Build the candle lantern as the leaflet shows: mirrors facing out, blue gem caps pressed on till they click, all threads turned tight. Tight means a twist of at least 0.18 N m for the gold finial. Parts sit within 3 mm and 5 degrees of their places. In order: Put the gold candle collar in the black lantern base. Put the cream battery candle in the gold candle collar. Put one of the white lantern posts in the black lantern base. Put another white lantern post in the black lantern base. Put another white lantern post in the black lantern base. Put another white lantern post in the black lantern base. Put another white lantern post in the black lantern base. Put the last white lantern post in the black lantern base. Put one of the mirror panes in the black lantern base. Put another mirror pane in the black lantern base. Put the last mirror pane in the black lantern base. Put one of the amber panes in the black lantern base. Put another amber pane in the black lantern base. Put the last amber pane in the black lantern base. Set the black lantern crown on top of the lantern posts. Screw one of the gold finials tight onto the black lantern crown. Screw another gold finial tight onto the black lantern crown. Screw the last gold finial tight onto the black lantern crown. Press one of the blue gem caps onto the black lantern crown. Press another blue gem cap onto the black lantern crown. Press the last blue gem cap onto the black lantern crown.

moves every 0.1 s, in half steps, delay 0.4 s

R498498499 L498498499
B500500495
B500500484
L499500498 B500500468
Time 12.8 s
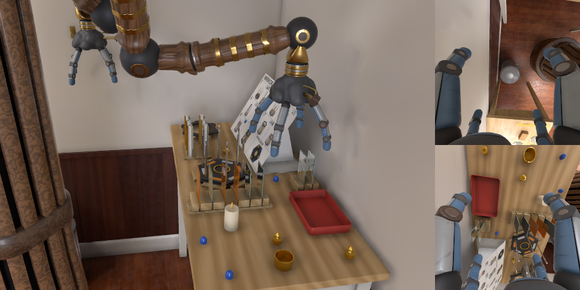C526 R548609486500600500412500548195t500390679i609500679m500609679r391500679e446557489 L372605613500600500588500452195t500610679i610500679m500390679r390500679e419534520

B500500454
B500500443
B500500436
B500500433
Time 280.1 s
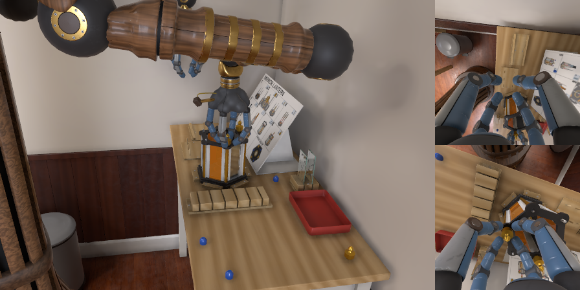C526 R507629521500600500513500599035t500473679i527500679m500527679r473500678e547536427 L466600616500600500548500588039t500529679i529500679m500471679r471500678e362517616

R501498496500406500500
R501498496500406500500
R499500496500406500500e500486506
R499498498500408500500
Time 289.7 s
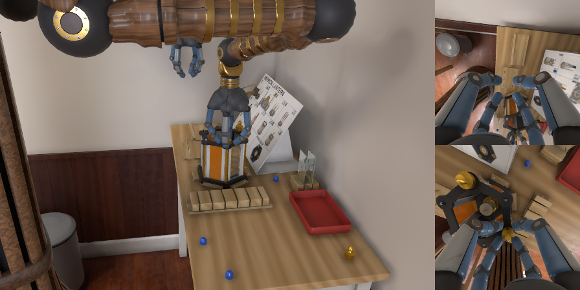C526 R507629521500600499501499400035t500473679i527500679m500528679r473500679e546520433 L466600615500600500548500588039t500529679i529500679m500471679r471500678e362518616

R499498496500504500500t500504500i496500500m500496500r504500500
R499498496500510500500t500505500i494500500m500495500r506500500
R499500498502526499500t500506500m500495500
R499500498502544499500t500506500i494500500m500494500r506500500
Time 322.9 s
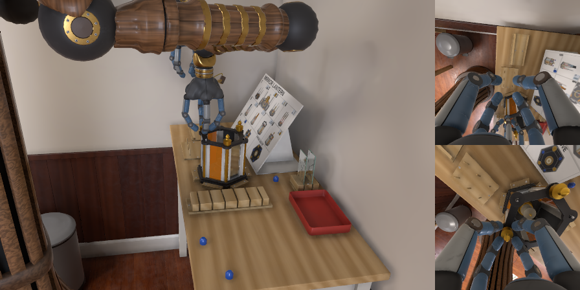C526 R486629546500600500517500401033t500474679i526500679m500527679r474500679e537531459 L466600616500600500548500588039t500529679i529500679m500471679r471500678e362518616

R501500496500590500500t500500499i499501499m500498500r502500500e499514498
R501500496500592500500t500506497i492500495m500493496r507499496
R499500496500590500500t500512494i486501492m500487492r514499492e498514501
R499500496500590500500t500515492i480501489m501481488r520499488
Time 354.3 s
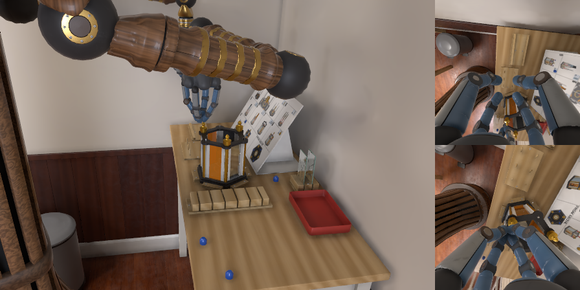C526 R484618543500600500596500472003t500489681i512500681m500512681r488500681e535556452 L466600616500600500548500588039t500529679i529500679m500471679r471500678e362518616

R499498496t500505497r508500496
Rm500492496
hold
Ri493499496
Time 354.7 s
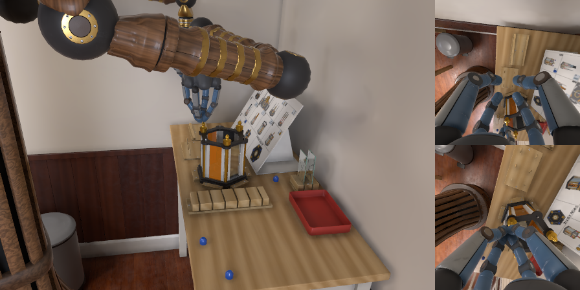C526 R484618543500600500596500472002t500490681i512500681m500511681r489500681e535556452 L466600616500600500548500588039t500529679i529500679m500471679r471500678e362518616

R499498498500488500500t500501498i496499497m501496497r504500497
R501498498500474500500t500488501i507499498m501507498r492501498
R501498498500462500500t500483499i520500501m501515497r485501497
R499498498500454500500t500484500i517500499m500520501r480501501e502484506
R500498500500452500500t500490498m500515500r485500500
R502498499500452500500i505500499
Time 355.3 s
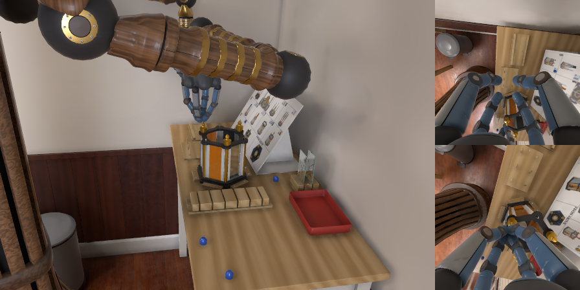C526 R484618543500600500598500479004t500488680i512499680m501511681r489500681e535556452 L466600616500600500548500588039t500529679i529500679m500471679r471500678e362518616

R502498499500452500500
R502498499500450500500i501501500m499500500r500499500e502486506
R499500498500450500500m499500500
R499498498500452500500e503484503
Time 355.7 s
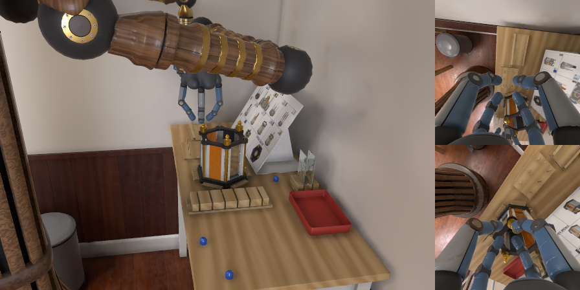C526 R484618543500600500599500514038t500471679i529499679m501529679r471501679e536553453 L466600616500600500548500588039t500529679i529500679m500471679r471500678e362518616

R502498499500452500500
R502498499500452500500
R499498498500452500500
R502498499500452500500e501486504
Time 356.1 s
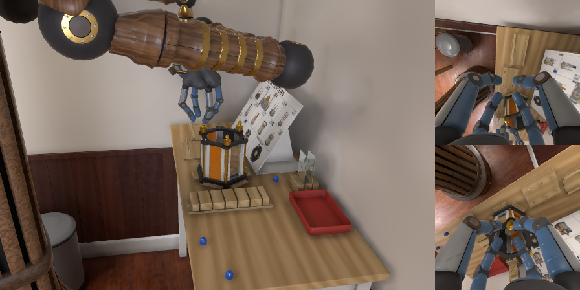C526 R484618544500600500586500551040t500470678i530500679m500530679r470500679e536549454 L466600616500600500548500588039t500529679i529500679m500471679r471500678e362518616

R502498499500452500500
R502498499500452500500
R499500498500452500500e501488504
R499498498502452499500
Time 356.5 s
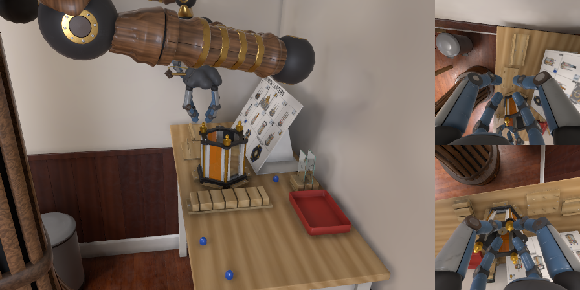C526 R485618544500600500561500579040t500470678i530500679m500530679r470500679e537547454 L466600616500600500548500588039t500529679i529500679m500471679r471500678e362518616

R502496499500452500500
R502498499500452500500
R501500498500450500500
R501500498500450500500e502486501
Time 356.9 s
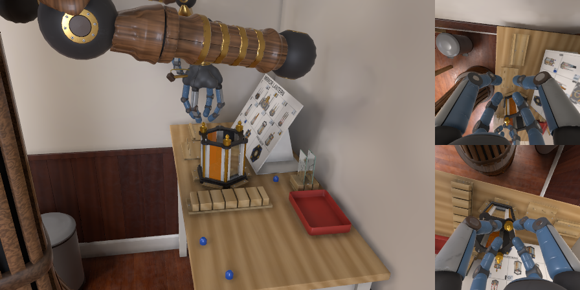C526 R485618545501600500528500596040t500470678i530500679m500530679r470500679e537544454 L466600616500600500548500588039t500529679i529500679m500471679r471500678e362518616

R500498500500452500500
R500496500500452500500
R501498498500452500500
R501498498500452500500
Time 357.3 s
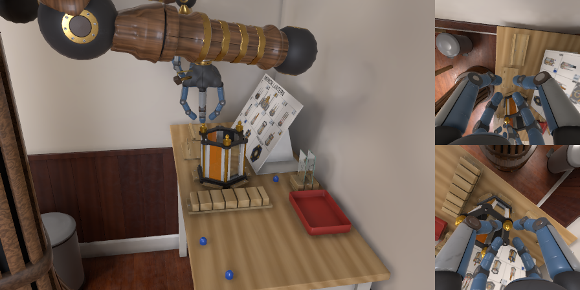C526 R486618545501600500489500599040t500470678i530500679m500530679r470500679e538542455 L466600616500600500548500588039t500529679i529500679m500471679r471500678e362518616

R502498499500458500500e499490504
R502498499500466500500
R499508498500478500500
R499520496
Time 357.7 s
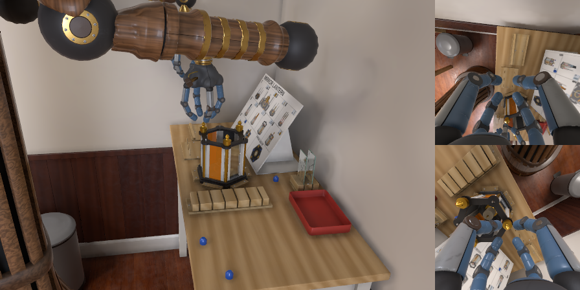C526 R486618545501600500453500588040t500470678i530500679m500530679r470500679e538540455 L466600616500600500548500588039t500529679i529500679m500471679r471500678e362518616

R499526496
R499526498
R501526498
R501528496
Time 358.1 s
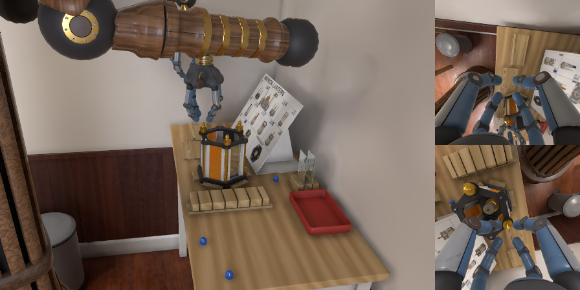C526 R486620546500600500434500575040t500470678i530500679m500530679r470500679e537540456 L466600616500600500548500588039t500529679i529500679m500471679r471500678e362518616

R499524496
R499514496
R499504498e499500502
R499500498e499494504
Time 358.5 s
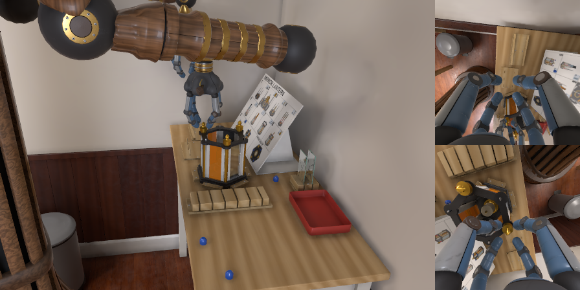C526 R486626546500600500435501576040t500470678i530500679m500530679r470500679e537544455 L466600616500600500548500588039t500529679i529500679m500471679r471500678e362518616

hold
hold
Ri499500500m500499500r502500500
Rt500504500i495500500m500495500r505500500
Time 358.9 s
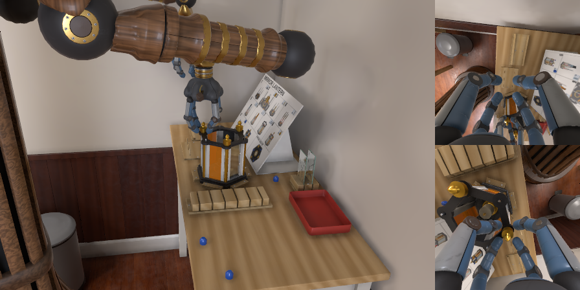C526 R486629546500600500435500576040t500470678i530500679m500530679r470500679e537544456 L466600616500600500548500588039t500529679i529500679m500471679r471500678e362518616

Rr505500500
R499500496500502500500t500504500i495500500m500495500r506500500
R499500496500506500500t500504501i494500500m500495500r506500500
R499498498500508500500t500504501i494500500m500495500r506500500
R499498498500510500500t500505500i494500500m500495500r506500500
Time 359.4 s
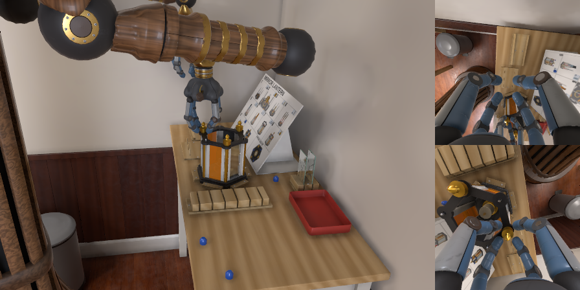C526 R486629546500600500435500576034t500473679i527500679m500527679r474500679e537544456 L466600616500600500548500588039t500529679i529500679m500471679r471500678e362518616

R499498496500514500500t500506499i494500499m500494499r501500499
R499498496502520499500t500506499i499500499m500499499
R501498496502522499500t500505497i491500495m500491495r511500494
R501498498500514500500t500512492i480500488m499480488r524500487
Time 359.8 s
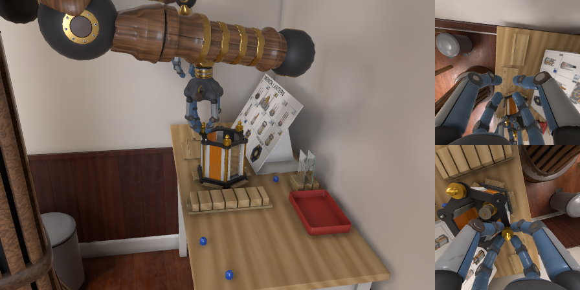C526 R486629546500600500439500579025t500478679i522500680m500522680r478500680e536545456 L466600616500600500548500588039t500529679i529500679m500471679r471500678e362518616

R499498498t500515490i474501484m499473484r528499484
Rt500514492i475501485m498475485r525499486
Rm498476486
Rr524500486
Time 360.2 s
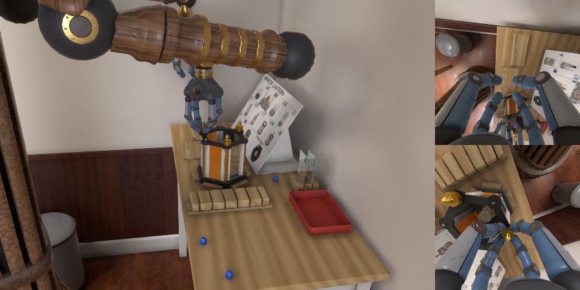C526 R486629546501600500451500587021t500481678i520500679m501521679r480501679e536546455 L466600616500600500548500588039t500529679i529500679m500471679r471500678e362518616

hold
R499494496
R499492496
hold
Rt500515491i474502485m498475485r526500485
Rt500518489i471502482m498472482r529501482
Rt500520488i469502480m498469480r532501480
R499492498500512500500t500521487i467502478m498468478r533501478
R499492498500536500500
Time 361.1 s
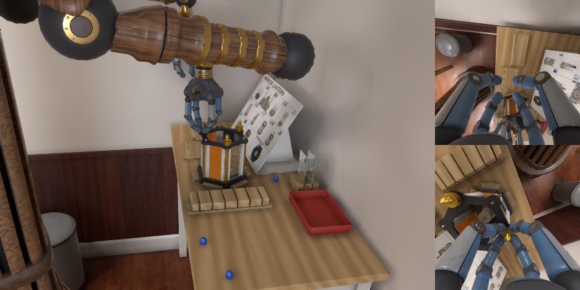C526 R486629546501600500451500587020t500481678i519500679m501520678r481500679e536546455 L466600616500600500548500588039t500529679i529500679m500471679r471500678e362518616

R499494496500552500500r533500478e498508501
R497494497500556500500i467504478m495468479r533498479
R499492496500542500500i467507478m493468479r532495479
R499492496502520499500i468509478m490468479r532493479
Ri468511478m488468479r531491479
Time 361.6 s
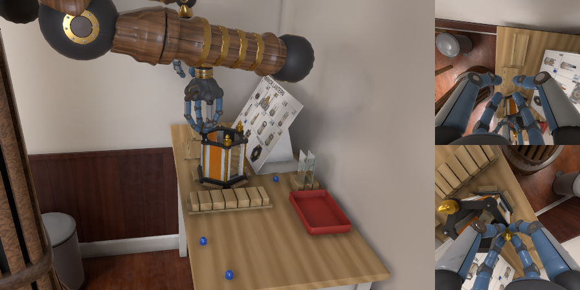C526 R486630546500600500472500596019t500481678i519497678m504520678r482503679e536548455 L466600616500600500548500588039t500529679i529500679m500471679r471500678e362518616

Rr531490479
Ri468512478m487468479r531489479
hold
Rt501520488i468514478m486468479r532487479
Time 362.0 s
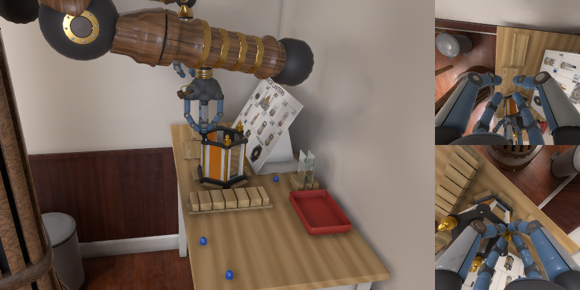C526 R486629546501600500491500600018t500482678i519495678m506519678r482506678e536549454 L466600616500600500548500588039t500529679i529500679m500471679r471500678e362518616

hold
Rt501520488i468515478m485468478r532487478
hold
Rt501511494i481507489m493481489r520495489
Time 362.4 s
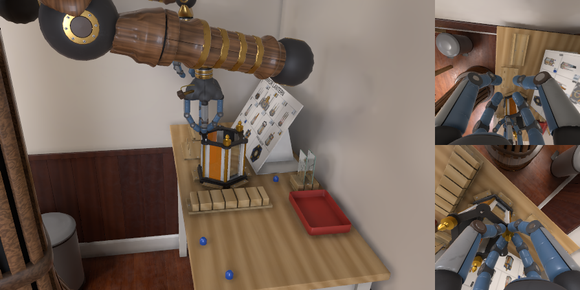C526 R486629546501600500491500600018t500482678i519496678m506519678r482505679e536549454 L466600616500600500548500588039t500529679i529500679m500471679r471500678e362518616

R499492496t500501499i498500499m500498499r502500499
Rt500499500i501500500m501501500r499500500
R499492496t500499500i501500500m500501500
Rt500498499i501500499m499501499r499499499
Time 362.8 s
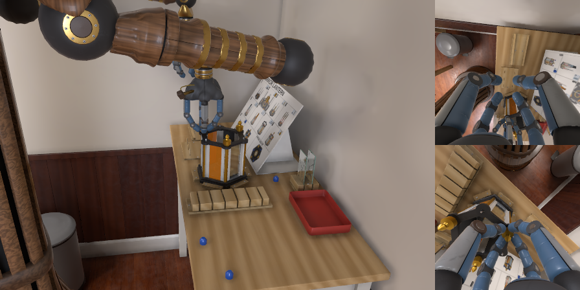C526 R486629546501600500490500600019t500481678i519497678m504519678r481504679e536549454 L466600616500600500548500588039t500529679i529500679m500471679r471500678e362518616

Rt500498499i502500499m499501499r499499499
R499488496t500494500i506502499m497504499r494498499
R499468498t500496501i506503500m495504499r494496499
R501446496t500497501i504503501e505470503
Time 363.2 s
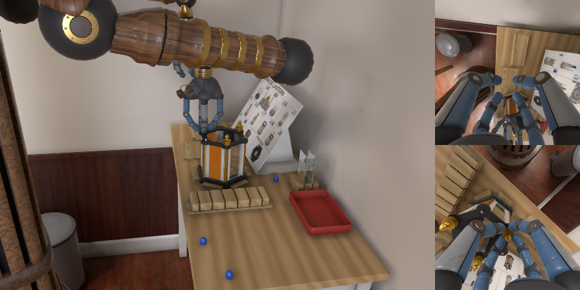C526 R486629546501600500491500600024t500479678i521496679m506523679r478505680e536549454 L466600616500600500548500588039t500529679i529500679m500471679r471500678e362518616

R501432489m497501501r499498500e508462500
R500440473i500501500e512470486
R501468441498498501500e520488461
R504500413t500499500r501499500e525506436
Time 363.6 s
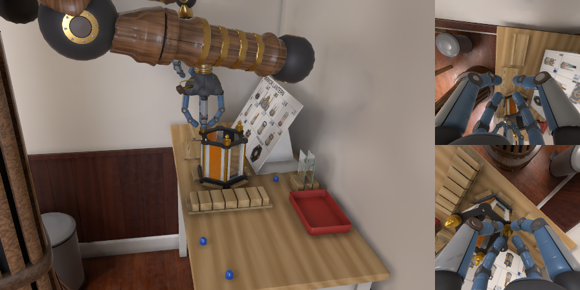C526 R486622546501600501492500600033t500474678i527499678m501527678r473501679e537545454 L466600616500600500548500588039t500529679i529500679m500471679r471500678e362518616

R505528396501496502500r500499500e526520417
R507544389e523526408
R506550388498498501500
R502552389498496501500
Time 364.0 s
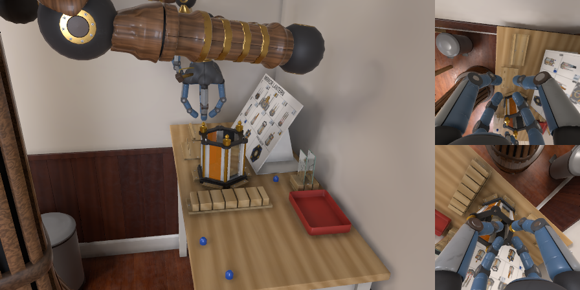C526 R486615534501600500491500600033t500474679i527499679m500527679r473501679e541542445 L466600616500600500548500588039t500529679i529500679m500471679r471500678e362518616

R502554389498496501500
R504554388e504520401
R505552390498498501500
R505552390498496501500
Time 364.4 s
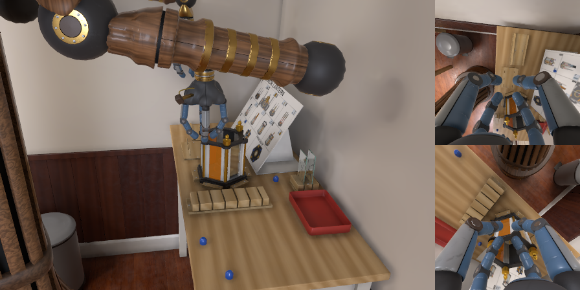C526 R488626510500600501488499599034t500473679i527499679m500527679r473500679e546548423 L466600615500600500548500588039t500529679i529500679m500471679r471500678e362518616

R505552392498496501500
R505552396e485504400
R503552399498498501500e482498405
R504554403499496498500e478498406
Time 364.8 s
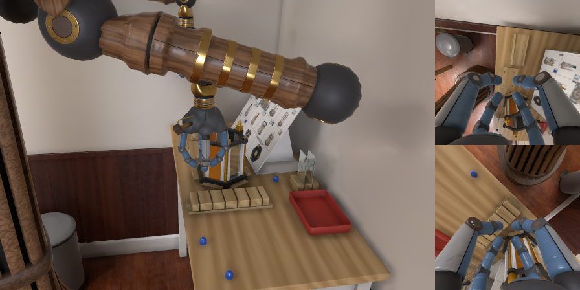C526 R488638485500600501486499599034t500473679i527499679m500527679r473500679e545553399 L466600616500600500548500588039t500529679i529500679m500471679r471500678e362518616

R504554407e474498414
R502552416498498501500
R502552430
R502542451
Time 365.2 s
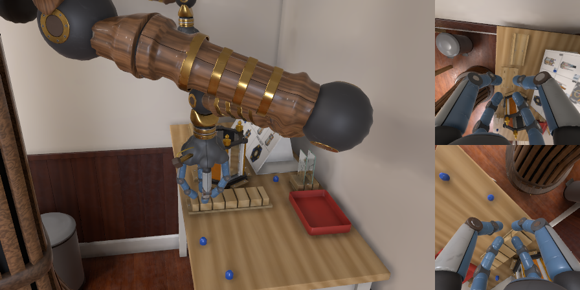C526 R489650463500600501483499599034t500473679i527499679m500527679r473500679e541553376 L466600615500600500548500588039t500529679i529500679m500471679r471500678e362518616

R499524475
R500510492
hold
R498500501
